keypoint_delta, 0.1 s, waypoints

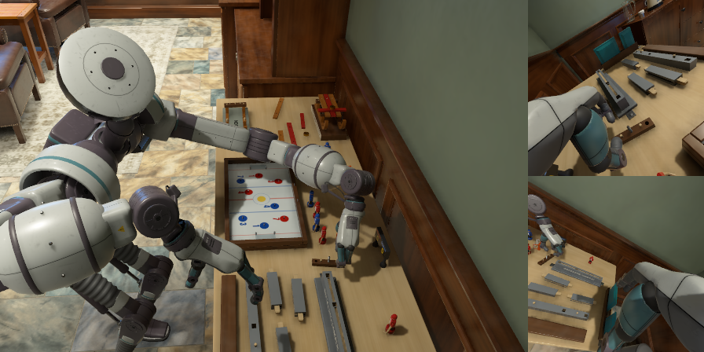R -74 777 585, 0 100 0, 99 0 -16, 119, tips 21 -14 152, 30 130 154, 6 130 155. L 261 1086 934, -8 100 -2, 8 2 100, 19, tips 24 -31 133, 25 -86 135, 9 -54 93. Base. Camera 1127, 1 63 78, 100 -2 0

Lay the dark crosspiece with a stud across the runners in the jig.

R500500500 L488530503499500494501500502t500496499i500504499m500500498 B500500500
